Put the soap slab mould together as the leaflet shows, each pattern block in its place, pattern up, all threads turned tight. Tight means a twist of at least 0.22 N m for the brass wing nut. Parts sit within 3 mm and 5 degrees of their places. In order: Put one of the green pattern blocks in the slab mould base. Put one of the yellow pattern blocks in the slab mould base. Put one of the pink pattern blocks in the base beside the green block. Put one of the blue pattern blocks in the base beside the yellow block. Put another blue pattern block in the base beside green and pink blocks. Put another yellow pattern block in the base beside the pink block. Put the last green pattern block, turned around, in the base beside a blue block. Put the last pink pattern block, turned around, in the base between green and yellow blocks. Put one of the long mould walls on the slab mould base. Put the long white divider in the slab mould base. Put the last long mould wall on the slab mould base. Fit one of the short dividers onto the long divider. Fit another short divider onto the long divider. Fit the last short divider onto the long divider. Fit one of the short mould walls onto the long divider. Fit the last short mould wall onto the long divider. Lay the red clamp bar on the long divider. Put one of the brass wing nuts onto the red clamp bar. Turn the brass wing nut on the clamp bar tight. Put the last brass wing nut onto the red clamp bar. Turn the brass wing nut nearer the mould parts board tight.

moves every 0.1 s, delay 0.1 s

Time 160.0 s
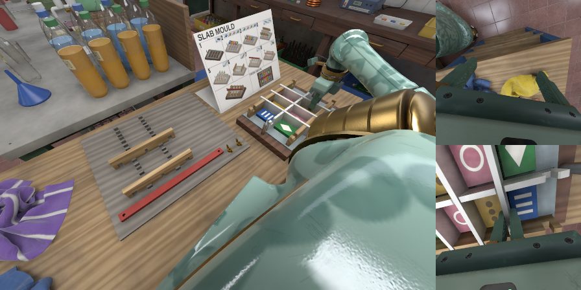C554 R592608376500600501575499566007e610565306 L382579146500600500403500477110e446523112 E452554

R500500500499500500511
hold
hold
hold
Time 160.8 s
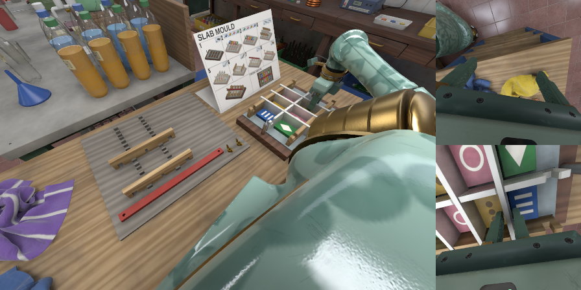C554 R592607376500600500575500566018e610563307 L382579146500600500403500477110e446523112 E452554

R490471495500497500500e504485503
R479471491500493500510e504485502
R463475484500487500500e503485503
R450481477500482500500e501487505
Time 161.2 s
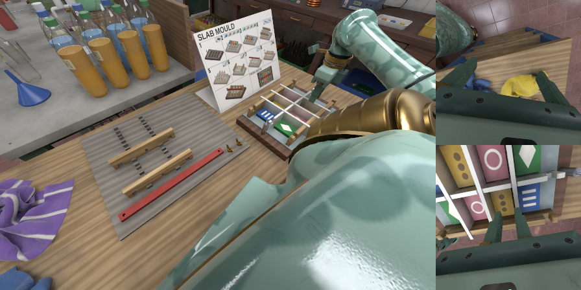C554 R583594372500600501568499573028e612556307 L382579146500600500403500477110e446523112 E452554

R442490473499480500500e499490508
R439496472499479500500e495493514
R437500472499478501500e492492520
R436501473499478501500e488490527
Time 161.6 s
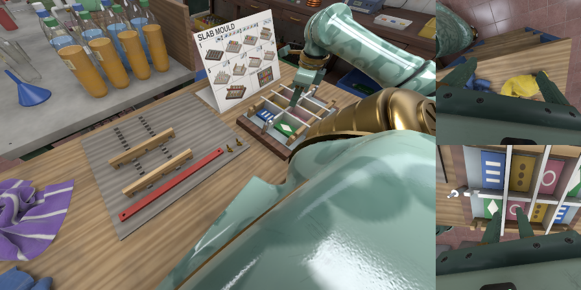C554 R558592360501600501542499591028e610552313 L382579146500600500403500477110e446523112 E452554

R435501475499478501500e480488536
R434500477499478501500e474483542
R434500479499478501500
R434500480499478501500
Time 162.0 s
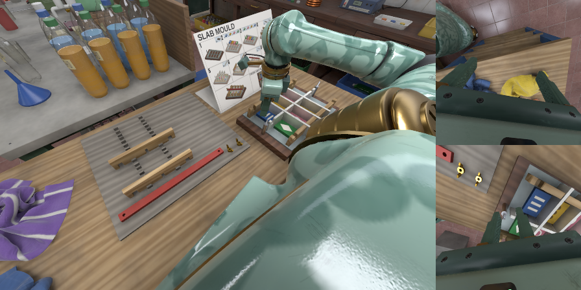C554 R530592350501600500511499599028e599544331 L382579146500600500403500477110e446523112 E452554

R434501477499479501500
R435500474500479502500
R438500469500479502500
R440500465499479501500e430472527
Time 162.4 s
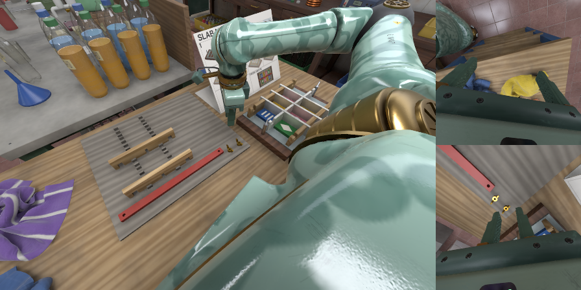C554 R503592339501600501480500598028e574530349 L382579146500600500403500477110e447523112 E452554

R440501462499479501500e425474520
R441502462500478502500e425484510
R444508466500479502500e428495504
R449515471499481501500
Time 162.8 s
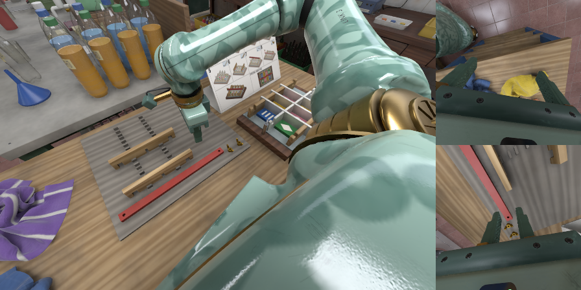C554 R479594323502600501451500587028e541523354 L382579146500600500403500477110e447523112 E452554

R461521479499486501500
R473522487500491502500
R486518494500495502500
R494512498500497501500
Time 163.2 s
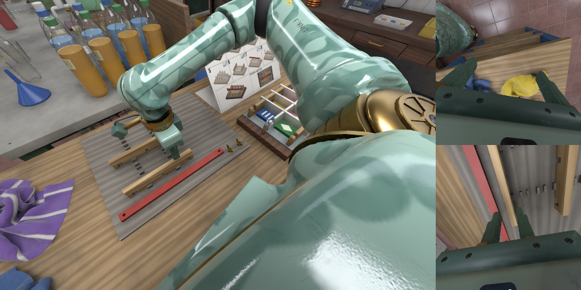C554 R467603317501600500438501579028e525527353 L382579146500600500403500477110e447523112 E452554

R498507499
R499504500
hold
hold
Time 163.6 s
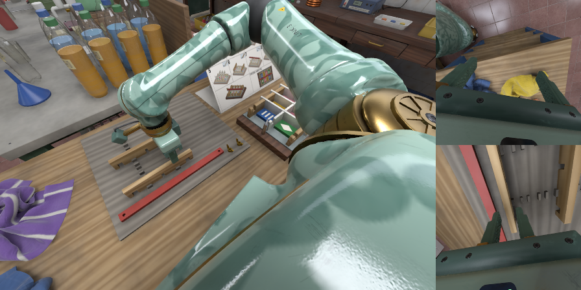C554 R466605316501600500437500578028e524529353 L382579146500600500403500477110e447523112 E452554

hold
R501510500500500501500
R502521500
R502524500
R501521500
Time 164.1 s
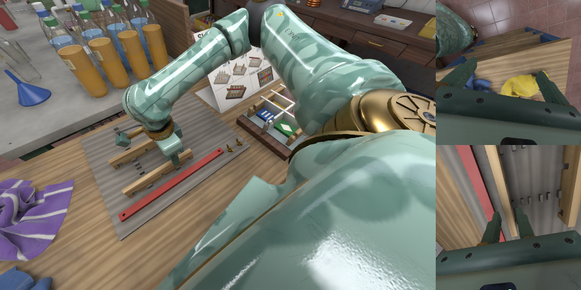C554 R466611316500600500437500578028e524534353 L382579146500600500403500477110e447523112 E452554

R500512500
hold
hold
R500500500500500501472
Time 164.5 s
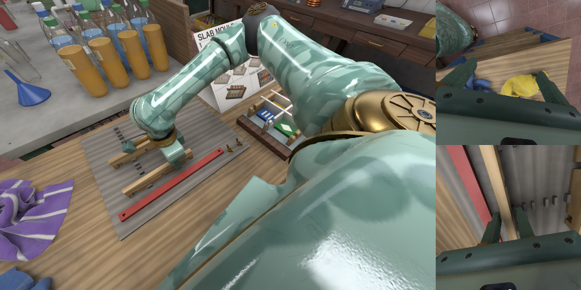C554 R466615317500600500437500578028e523536353 L382579146500600500403500477110e447523112 E452554

R500500500
hold
hold
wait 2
R501488500
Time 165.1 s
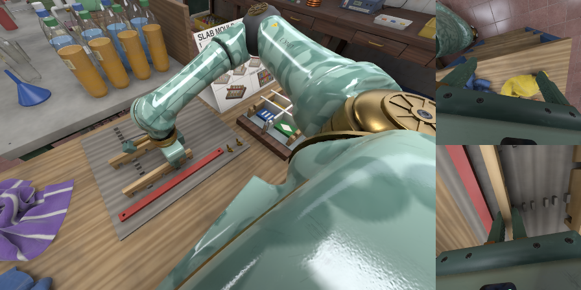C554 R466615317499600500437499578013e524536353 L382579146500600500403500477110e447523112 E452554

R502475500
R505461502500502500500
R510452504499506499500
R519447507499510499500
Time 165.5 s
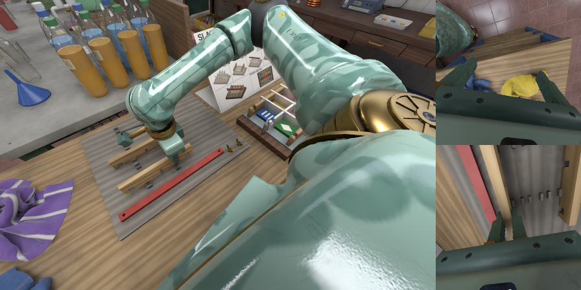C554 R468603317499600500439499579013e529526353 L382579146500600500403500477110e447523112 E452554

R526448510500513500500
R532459512500516500500
R534474515500519499500
R536487521500521498500
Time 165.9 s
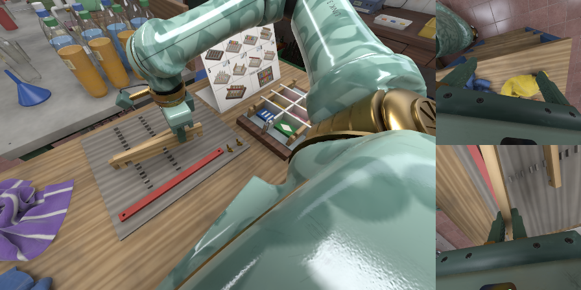C554 R479584322499600500457499590013e546517353 L382579146500600500403500477110e447523112 E452554

R538496527500523499500
R540499531500524499500
R543500532500525499500
R547500532500525499500
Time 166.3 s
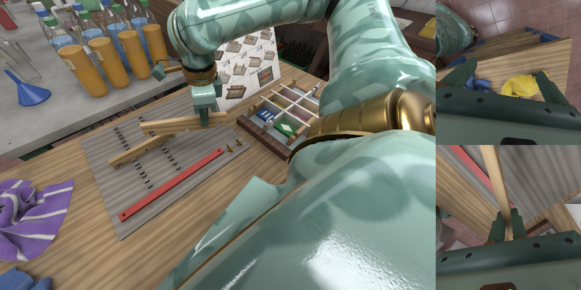C554 R496581333499600500489500599013e569523349 L382579146500600500403500477110e447523112 E452554

R551500530501525499500
R555500527501525499500
R558500523500525499500
R560500517500524498500
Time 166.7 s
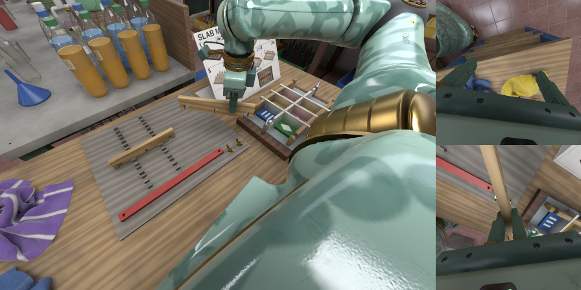C554 R517581345499600500526501597013e592539338 L382579146500600500403500477110e447523112 E452554

R559500512500523498500
R551501506500521498500
R543502501500518499500e524509467
R538503493500517499500e524502465
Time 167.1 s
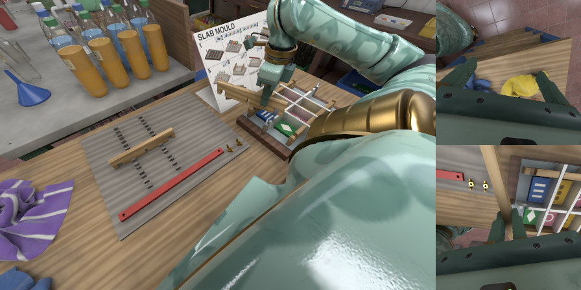C554 R540582349499600499555501583013e605550322 L382579146500600500403500477110e447523112 E452554

R536505487500517499500e525500461
R531510488501515499500e518500465
R524514492500511499500
R514519497500506499500
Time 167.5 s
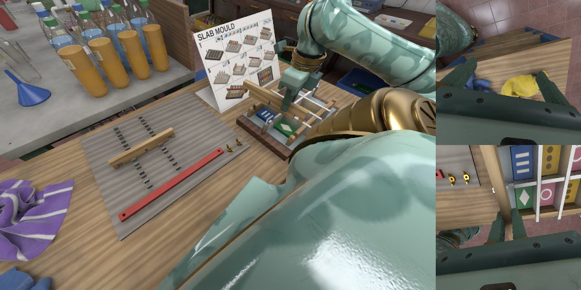C554 R554585345500600500573500569013e613551308 L382579146500600500403500477110e446523112 E452554

R505522499
R501517500
R500511500e499510497
R500506499
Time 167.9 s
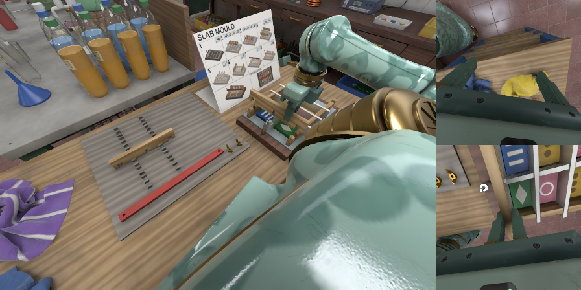C554 R556593345501600500575500566013e614555305 L382579146500600500403500477110e447523112 E452554

R500503500
hold
hold
hold
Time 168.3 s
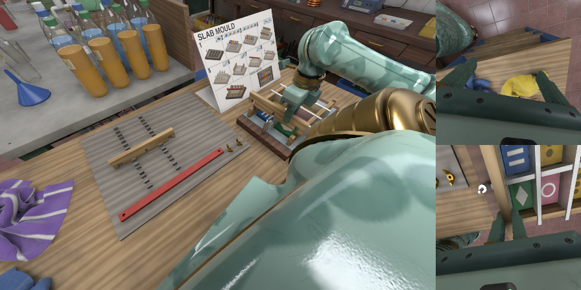C554 R556594345500600500575500566013e614556304 L382579146500600500403500477110e447523112 E452554

R500506498500501501500
R501513497
R501516498e499512493
R500516499e498514494
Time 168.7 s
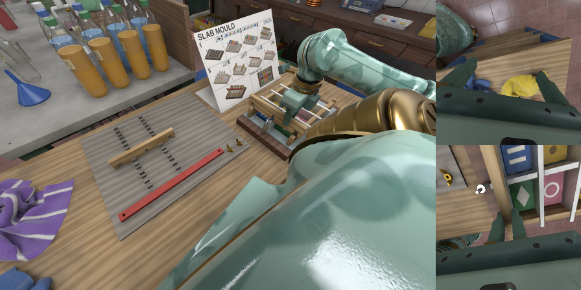C554 R556599344500600500576501566013e613559302 L382579146500600500403500477110e447523112 E452554

R500516500e498514494
R501516500e498512494
R501515499e498511494
R500514499e497510496
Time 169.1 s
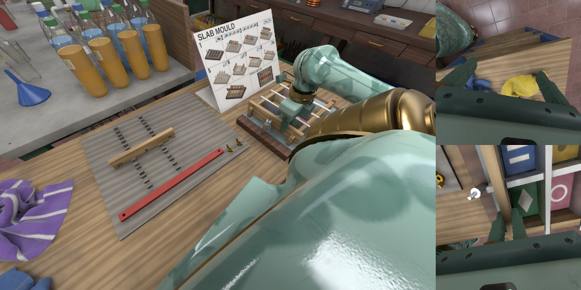C554 R556606344499600500576500566013e612564300 L382579146500600500403500477110e447523112 E452554

R500508500
hold
R500501499
hold
R500501499500500499511
hold
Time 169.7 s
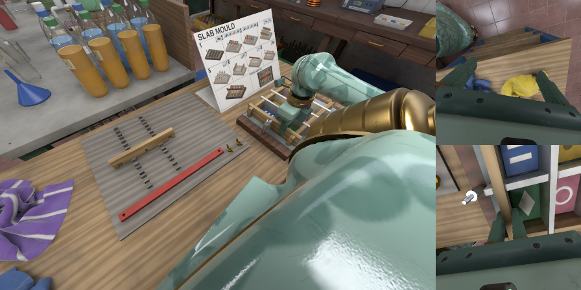C554 R556608344499600500575500566013e612566299 L382579146500600500403500477110e447523112 E452554

R500500500500500500500
hold
R501499500
hold
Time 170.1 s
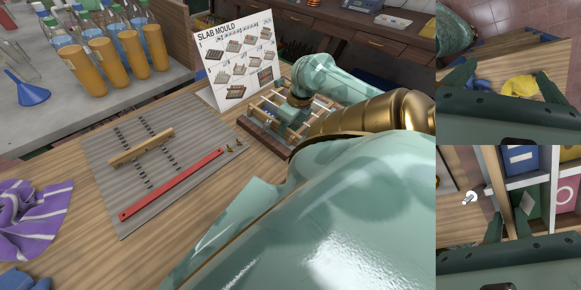C554 R556608344500600500575500566024e612566299 L382579146500600500403500477110e447523112 E452554

R500499500
hold
hold
R500488500
R500476500e503483508
